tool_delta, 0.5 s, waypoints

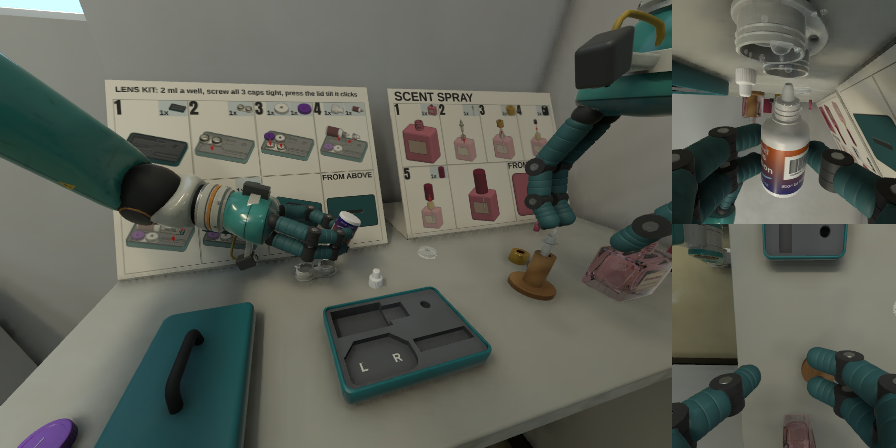R 228 86 181, 0 100 -1, -30 1 95, 32, tips 0 -25 145, 12 24 147, -12 24 147. L 3 150 283, 96 27 11, -11 0 99, 26, tips 0 22 145, 12 -21 146, -12 -21 146. Base. Head -14 26. Camera 216, 0 44 90, 100 0 0

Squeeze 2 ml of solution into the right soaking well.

R500500500500500500501t500499500i500500500m500500500 L500500500500500500486t500488495i500509497m500509497 E500499
